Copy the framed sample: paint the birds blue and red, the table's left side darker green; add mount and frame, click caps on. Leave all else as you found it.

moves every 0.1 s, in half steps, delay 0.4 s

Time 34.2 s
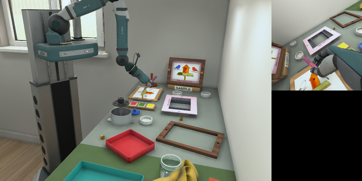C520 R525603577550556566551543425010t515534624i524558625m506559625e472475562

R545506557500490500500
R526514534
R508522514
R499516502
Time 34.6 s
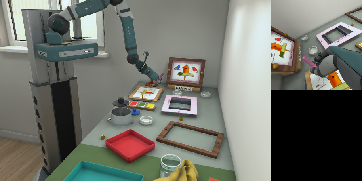C520 R538603595542556571559543431010t515534624i524558625m506559625e472479571

hold
R501500498
hold
hold
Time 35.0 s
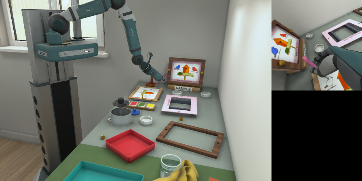C520 R543607602539556573561543433010t515534624i524558625m506559625e473483575

hold
R498508496
R496516495
R498516496
R500510500
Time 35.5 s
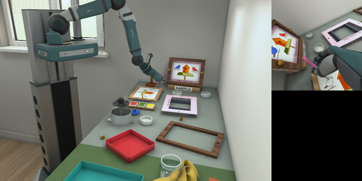C520 R543607602540556573561543433010t515534624i524558625m506559625e473484575

R498504503500498500500
R495500509
R496500511500498500500
R497500512500498500500
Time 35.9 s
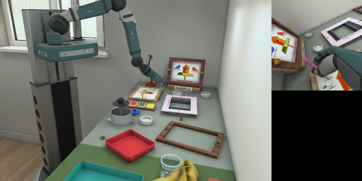C520 R543609601540556572561543433010t515534624i524558625m506559625e474486575

R501500510
R502498504
R505498496
R504500489
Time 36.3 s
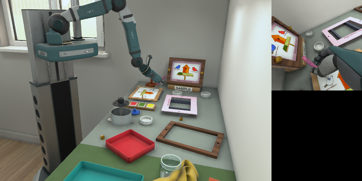C520 R542610603539556573562543434010t515534624i524558625m506559625e474487576

R506500485500502500500
R506500485500504500500
R507498488
R505500491
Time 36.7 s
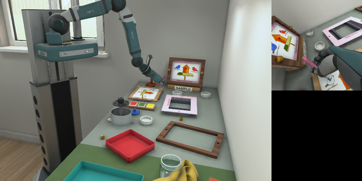C520 R542610603538557573562543434010t515534624i524558625m506559625e474487576

R501500498
R498500503
R495500509500498500500
R493500512
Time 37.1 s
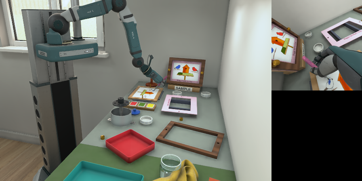C520 R544610601540557572561543433010t515534624i524558625m506559625e474487574

R492500514500498500500
R495500516500496500500
R496498514
R496500511
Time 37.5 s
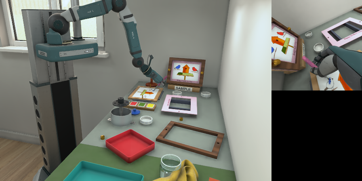C520 R544610601539557572561543433010t515534624i524558625m506559625e474487575

R494500506
R495500501
R494498494
R495498488
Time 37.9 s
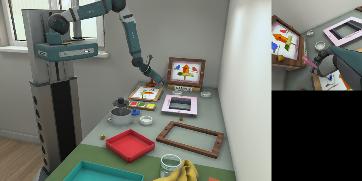C520 R542610604538557573562543435010t515534624i524558625m506559625e474487576

R497500485501502498500
R497500485
R501502487500502500500
R507500488500502500500
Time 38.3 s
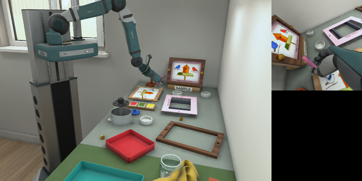C520 R541610604538557573562543435010t515534625i524558625m506559625e474487577

R511500490500502500500
R511500493500502500500
R511500497t499506498
R509498501
